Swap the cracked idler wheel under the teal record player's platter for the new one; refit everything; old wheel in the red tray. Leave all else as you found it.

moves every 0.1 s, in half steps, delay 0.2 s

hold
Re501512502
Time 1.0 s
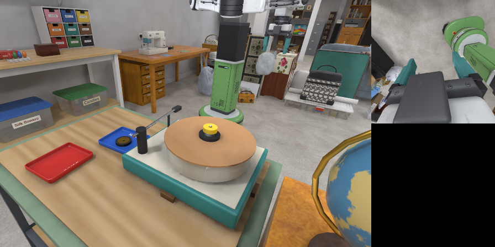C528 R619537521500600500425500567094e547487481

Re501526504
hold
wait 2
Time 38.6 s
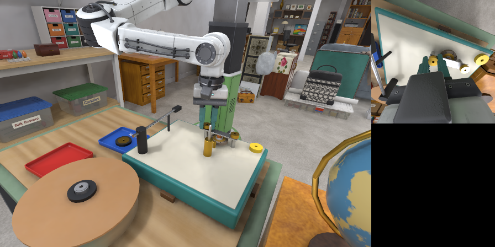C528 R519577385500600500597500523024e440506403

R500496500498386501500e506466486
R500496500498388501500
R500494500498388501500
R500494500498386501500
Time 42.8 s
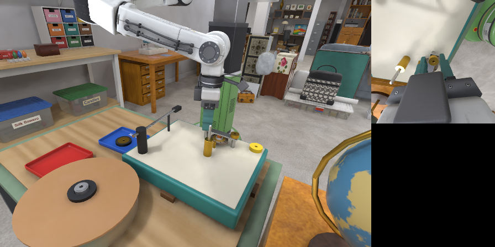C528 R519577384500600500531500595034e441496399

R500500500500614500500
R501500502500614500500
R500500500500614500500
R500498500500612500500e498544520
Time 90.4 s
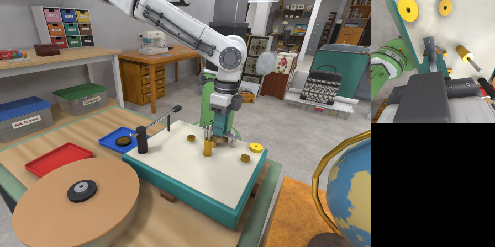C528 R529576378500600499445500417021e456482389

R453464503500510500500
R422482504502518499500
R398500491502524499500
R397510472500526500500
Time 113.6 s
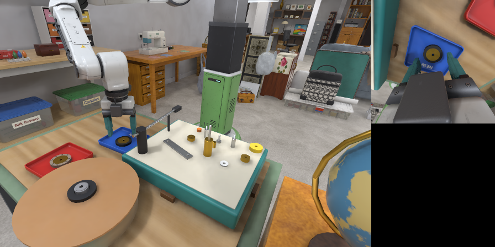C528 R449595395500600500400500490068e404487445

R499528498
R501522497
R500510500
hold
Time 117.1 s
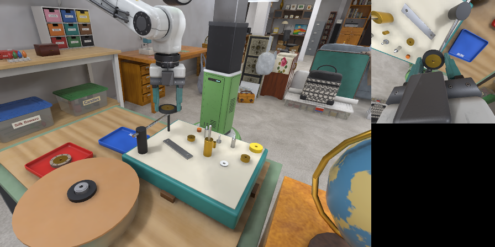C528 R497564385500600500400500490055e423474412

R611508479
R608516478
R597532481
R581544484
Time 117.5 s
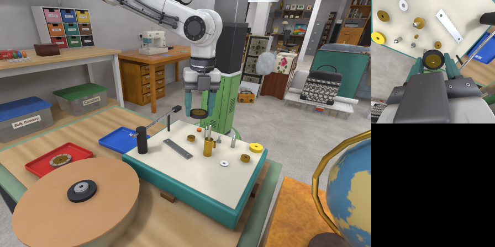C528 R520567380500600500400500490055e442479396

R550548492
R522546495
R504536499
R500526500
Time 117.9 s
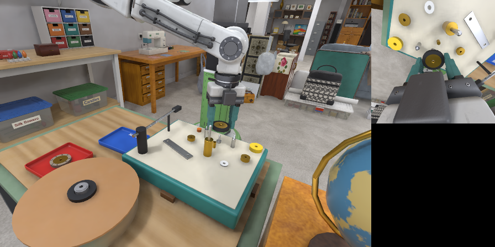C528 R529576378500600500400500490055e454486390

R498518501
R498514501
R500508500
hold
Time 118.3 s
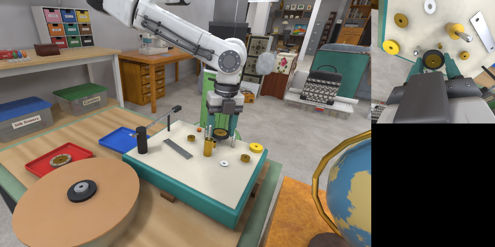C528 R529581378500600500400500490055e454489390

hold
R500508500
R500516500
R501520502
R500516500500500500513
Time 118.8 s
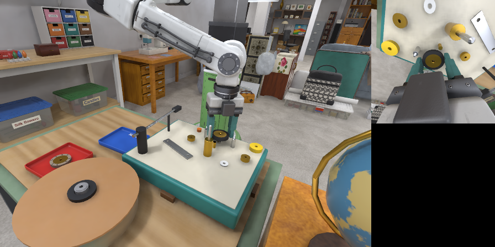C528 R529583378500600500400500490055e455491390

R500510500
hold
hold
hold
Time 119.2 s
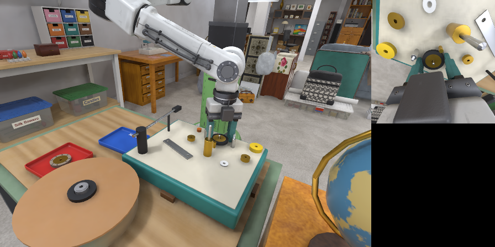C528 R529585378500600500400500490067e455492390

hold
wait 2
R500486500
R500472500
R500456500
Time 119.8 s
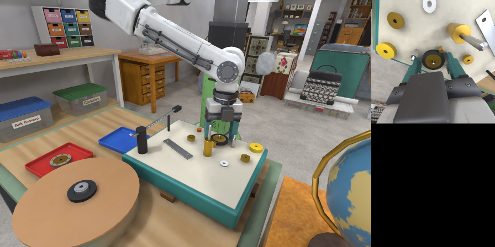C528 R529585378500600500400500490068e455492390

R504446499500500500468
R515450489
R529462472
R545484452
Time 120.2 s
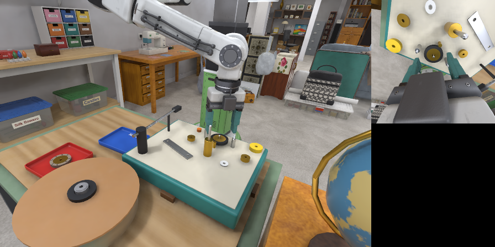C528 R531574376500600500400500490068e455485390

R552500433
R525510422
R489512421
R456518428
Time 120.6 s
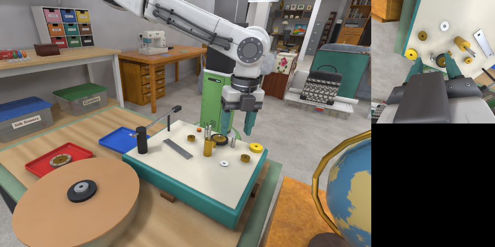C528 R538574362500600500400500490044e464487386

R446524442
R459528465
R481528485
R494520496
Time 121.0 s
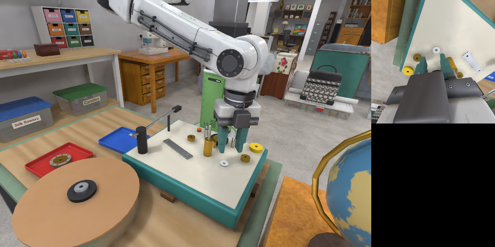C528 R529578352500600500400500490036e461490388

R497510499
hold
hold
hold
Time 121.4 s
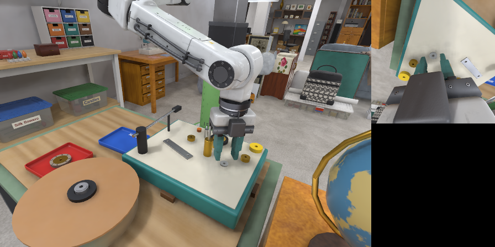C528 R528581352500600500400500490036e461491388

R501510502
R501522502
R501528502
R500524500
R499516498
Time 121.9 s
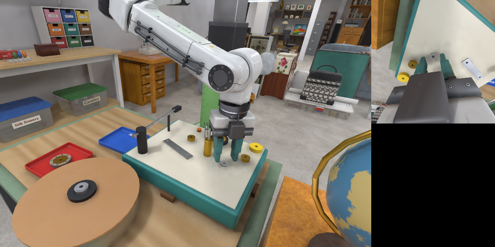C528 R529584352500600500400500490036e462494388

R500506500e499514503
Re500506500
R501498502500500500464
hold
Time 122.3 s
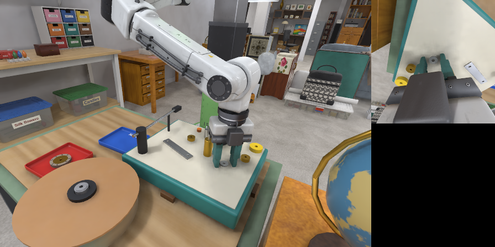C528 R528587352500600500400500490036e462496388

hold
R500500500
hold
hold
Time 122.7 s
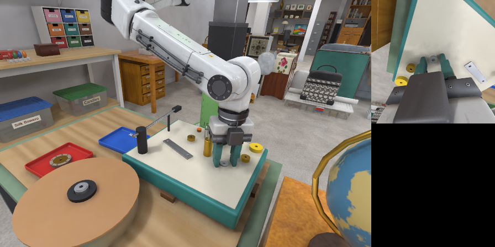C528 R529587352500600500400500490029e462496388

hold
hold
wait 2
R500488500
R501474502
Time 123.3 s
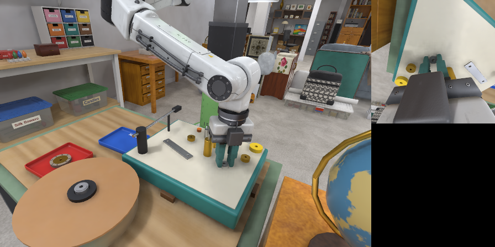C528 R529587352500600500400500490020e462496388

R506454511
R514442525
R524448549
R528464573
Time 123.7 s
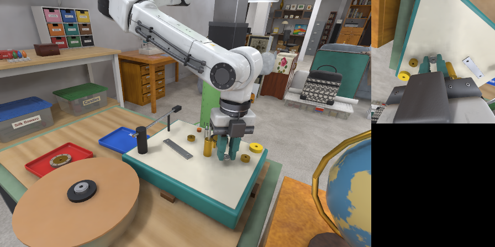C528 R531577355500600500400500490020e461490388

R511476587
R488482588
R476498575
R474512555
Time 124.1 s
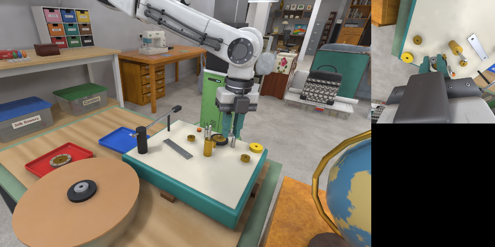C528 R532573371500600499400500490020e457485389

R485526530
R494532513
R499528503
R500520500
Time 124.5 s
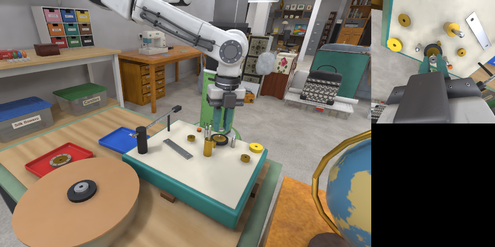C528 R529578379500600500400500490020e454487390

R502516499
R500514500
R500508500
hold
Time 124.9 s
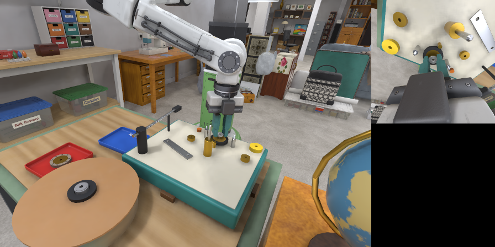C528 R529581378500600500400500490020e454489390

hold
hold
R500504500
R500508500
R500508500
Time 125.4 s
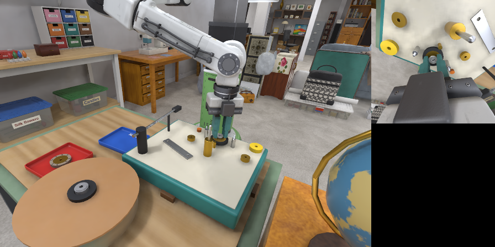C528 R529582378500600500400500490020e454490390

R500506500500500500516
R500504500
hold
hold
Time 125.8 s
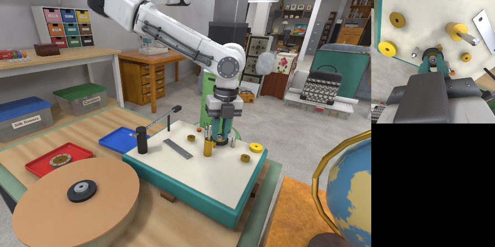C528 R529583378500600500400500490020e455491390

hold
hold
hold
hold
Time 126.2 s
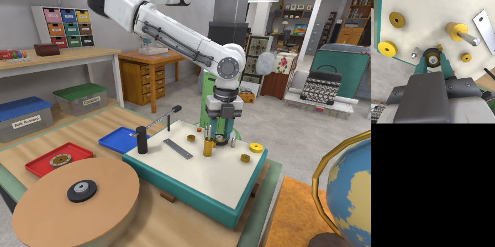C528 R529583378500600500400500490036e455491390

R500486500
R501470502
R499456504e488478502
R492454509500500500494
R472466530
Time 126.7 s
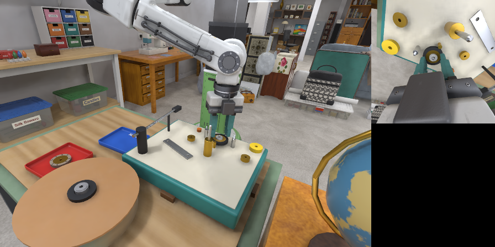C528 R529578379500600500400500490036e454488390

R451484551
R439504566
R441516565
R460526546
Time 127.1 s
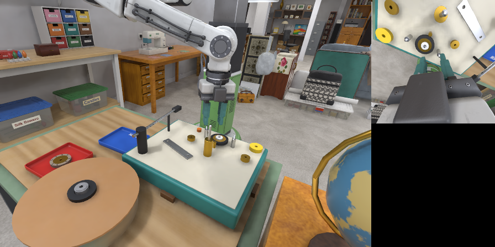C528 R520574388500600500400500490030e444484395

R480526523
R494520508
R499510503
R500504500
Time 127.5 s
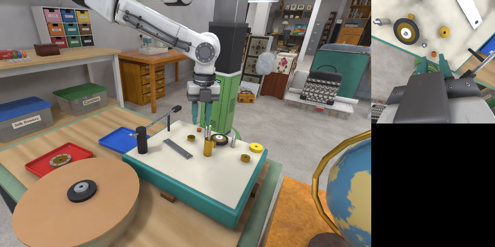C528 R515579394500600500400500490030e440486398

hold
hold
hold
R500512500
R500526500
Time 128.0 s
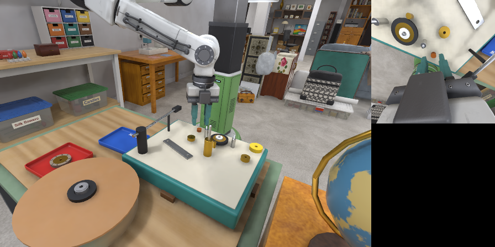C528 R515580394500600500400500490030e440486398

R502534499
R502530499
R500518500
R500506500
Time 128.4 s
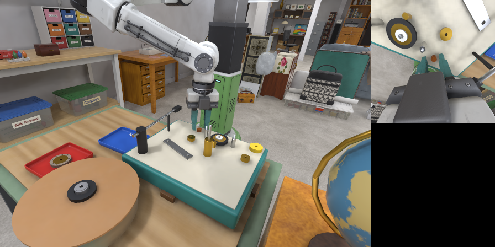C528 R515586394500600500400500490030e441490398

hold
R501500502500500500470
hold
hold
hold
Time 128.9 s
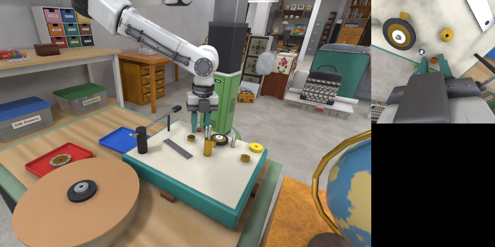C528 R515587395500600500400500490030e441491398

hold
hold
hold
hold
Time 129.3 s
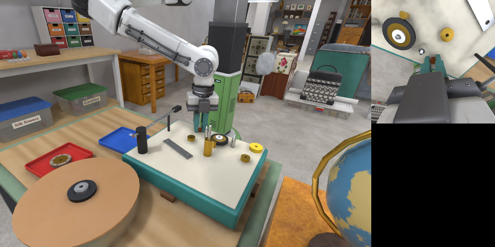C528 R515587395500600500400500490015e441491398

R500486500
R501472497
R509452489
R520438479e506470492
R541444457
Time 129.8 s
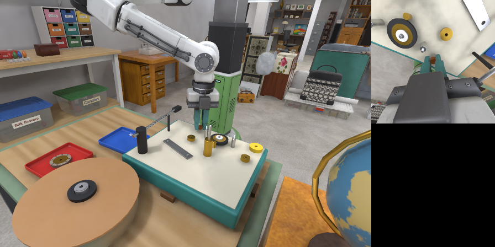C528 R516581393500600500400500490015e441487397

R554464440
R558486437
R546504447
R528520468
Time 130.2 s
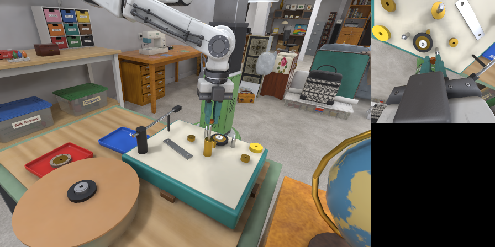C528 R527573381500600500400500490015e449485392

R512530486
R501528497
R501522502
R500516500
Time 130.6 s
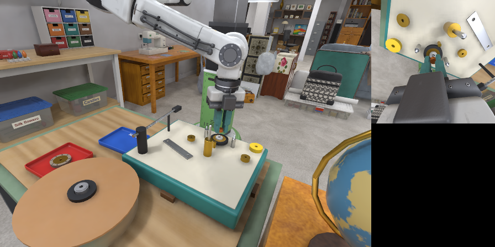C528 R529578378500600500400500490015e454488390

R500514500
R500508500
hold
hold
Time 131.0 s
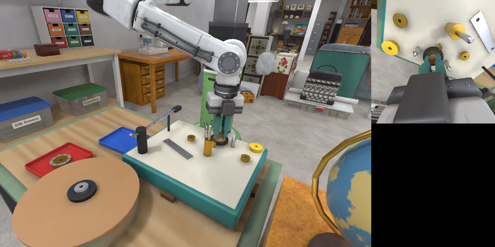C528 R529581378500600500400500490015e454490390

hold
R500506500
R500512500
R500516500
R500520500
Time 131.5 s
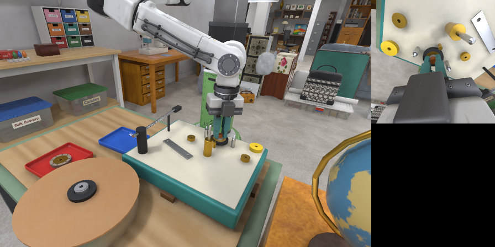C528 R529582378500600500400500490015e454491390

R500522500
hold
hold
hold
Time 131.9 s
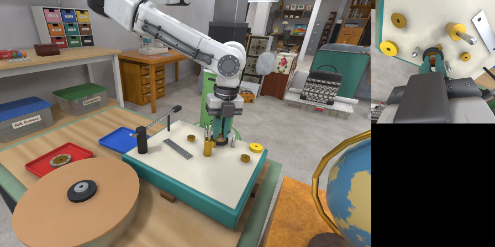C528 R529582378500600500400500491015e454491390

R500512500
R500506500
R500500500
R500496500
R500494500
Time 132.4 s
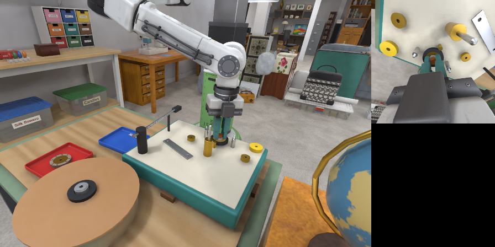C528 R529582378500600500400500490015e454491390

hold
hold
R502494499500498500515
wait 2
R500494500
hold
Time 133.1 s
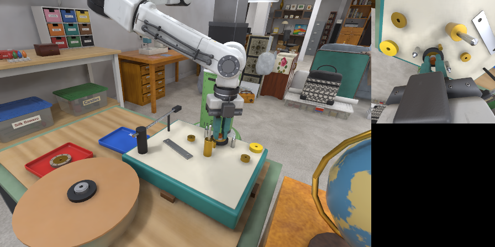C528 R529581378500600500401500490029e454490390

hold
R501494502
R501482502
R498468501500506500500
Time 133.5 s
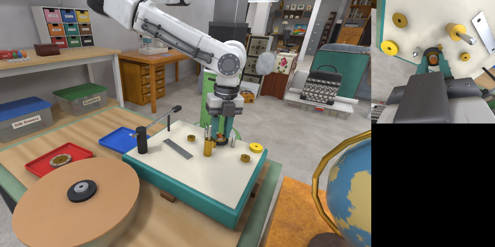C528 R529581378500600500401500490030e454490390

R494456500500514500500
R484458501500532500506
R470470504500556500500
R459486503500580500500
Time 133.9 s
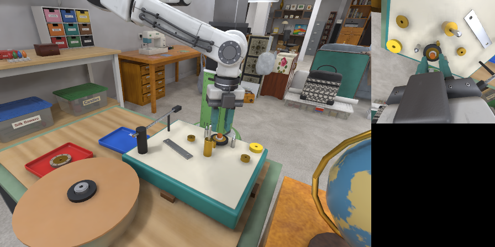C528 R528573378500600500400500501030e452485391

R453496503500594500500
R451502503500600500500
R451504499500602500500e455516529
R453504492500604500500e459522530
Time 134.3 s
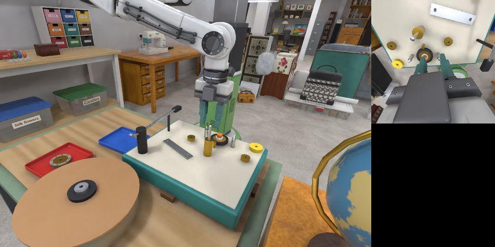C528 R518572379500600500420500561036e442485396

R454504488500604500500
R455504483500602500500
R457504478500602500500
R460506473500602500500
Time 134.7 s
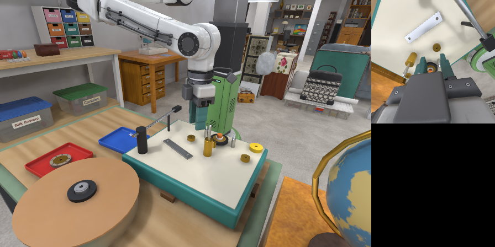C528 R508573377500600500483500599036e434489402

R460506469500602500500
R464512467500596500500
R470522472500584500500
R479528480500560500500
